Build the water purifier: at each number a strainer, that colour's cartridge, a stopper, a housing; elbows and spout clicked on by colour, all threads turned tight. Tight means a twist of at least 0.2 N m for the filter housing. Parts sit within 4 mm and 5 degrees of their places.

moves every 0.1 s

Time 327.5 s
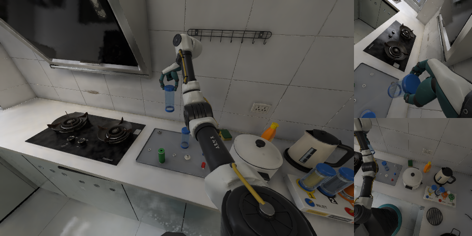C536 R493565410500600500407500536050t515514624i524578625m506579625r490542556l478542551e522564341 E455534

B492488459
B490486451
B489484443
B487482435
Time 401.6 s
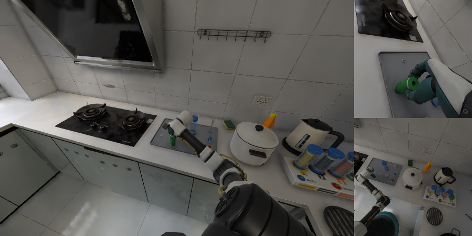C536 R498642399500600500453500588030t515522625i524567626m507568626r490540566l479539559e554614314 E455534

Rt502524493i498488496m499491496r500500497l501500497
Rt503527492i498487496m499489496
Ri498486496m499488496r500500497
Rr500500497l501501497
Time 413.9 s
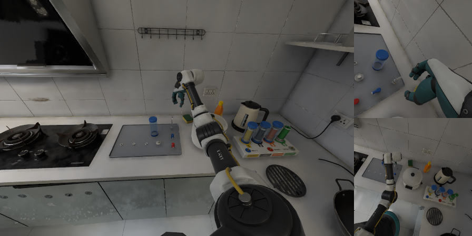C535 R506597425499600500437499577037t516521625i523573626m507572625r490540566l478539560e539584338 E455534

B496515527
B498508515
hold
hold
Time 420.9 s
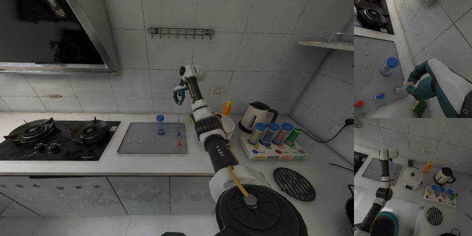C536 R507594425500600500425500566008t515535624i523557624m506558625r490543556l478542551e533578339 E455534

hold
hold
Rt498510497
hold
B501497494
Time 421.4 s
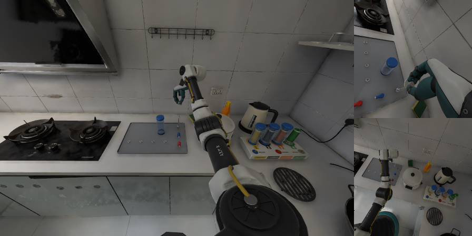C536 R507594425500600500425501566008t515535624i523557624m506559625r490543556l478542551e533578339 E455534

B502491484
B503484471
R503500500500500501500 B503477460
B504471449
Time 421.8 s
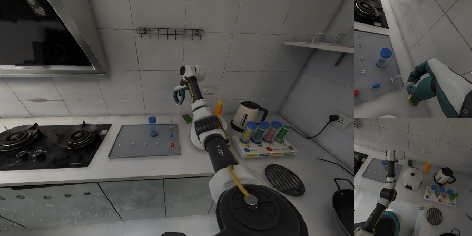C535 R508594426501600500425500566008t515535624i523557624m506559625r490543556l478542551e535578340 E455534

B505466440
B505463433
B505459426
B505457421
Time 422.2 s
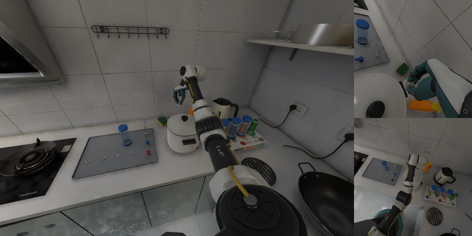C536 R507594426500600500425500566008t515535624i523557624m506559625r490543556l478542551e539578340 E455534

B506455419
B506455419
B505456420
B505458424
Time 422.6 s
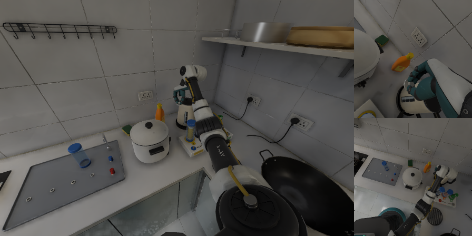C536 R507594425500600500425500566008t515535624i523557624m506559625r490543556l478542551e534578338 E455534

B505461429
B505464435
B504469444
B504474454
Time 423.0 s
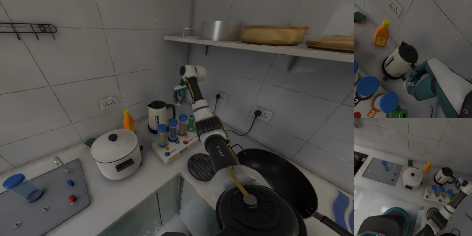C536 R507594425500600500425500566008t515535624i523556624m506559625r490543556l478542551e533578338 E455534

B503480464
B502487475
B501494488
hold
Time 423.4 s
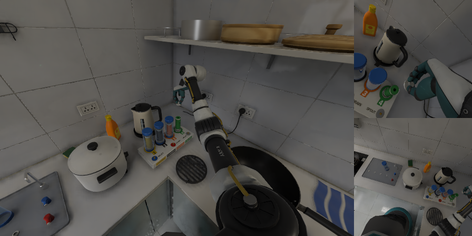C536 R506594425500600500425500566008t515535624i523556624m506559625r490543556l478542551e533578338 E455534

hold
hold
hold
hold
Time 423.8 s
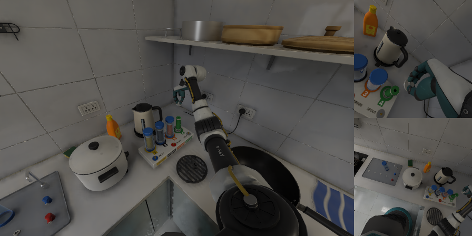C536 R507594425500600500425500566008t515535624i523556624m506559625r490543556l478542551e534578339 E455534

hold
hold
hold
hold
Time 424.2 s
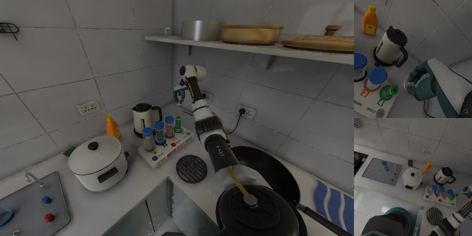C536 R507594425500600500425500566008t515535624i523556624m506559625r490543556l478542551e534578339 E455534

hold
hold
R500510498
R500523498
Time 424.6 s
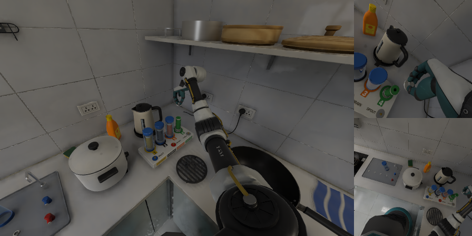C536 R507597425500600500425500566008t515535624i523556624m506559625r490543556l478542551e534579339 E455534

R500539497
R500546497
R500543497
R500532498
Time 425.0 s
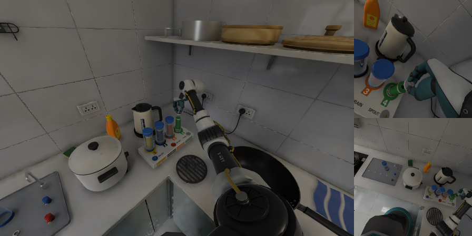C536 R507613425500600500425500566008t515535624i523556624m506559625r490543556l478542551e538587336 E455534

R499516498
hold
Ri499496499
hold
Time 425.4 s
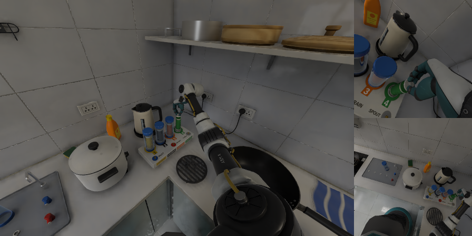C536 R506616425500600500425500566008t514535624i523556624m506559625r490543556l478542551e538589335 E455534

R501498498
R501500497
R501503496
R500504496
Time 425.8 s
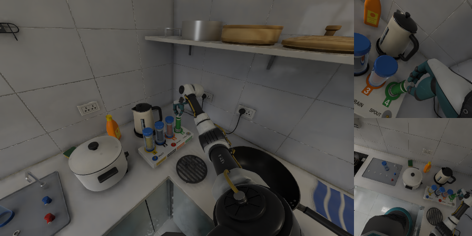C536 R507617425500600500425500566008t514534624i523556624m506559625r490543556l478542551e539590335 E455534

R500505497
R500505497t500511496
R500506498t500512496m500493497
R500504498i499496498
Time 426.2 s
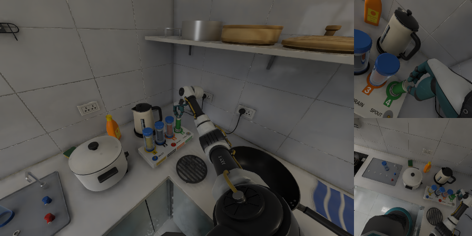C536 R507620425500600500425500566008t514535624i523556624m506559625r490543556l478542551e540591334 E455534

hold
Rt500513496m500492497
Rt500515495i499495498
hold
Rt500511497i500496499m500494498
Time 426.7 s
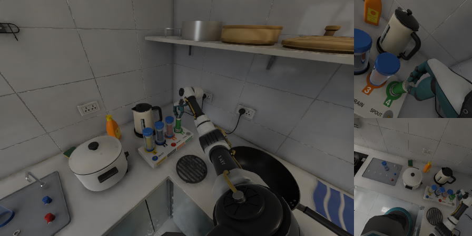C536 R507620425500600500425500566007t514535624i523556624m507559625r490543556l478542551e540591334 E455534

R499499498t500504499i500499499m500498499
R499498498t500499500i500501500m500501500
Rt500497500i500504500m500503500
R500495498t500495500i500505500m500505500
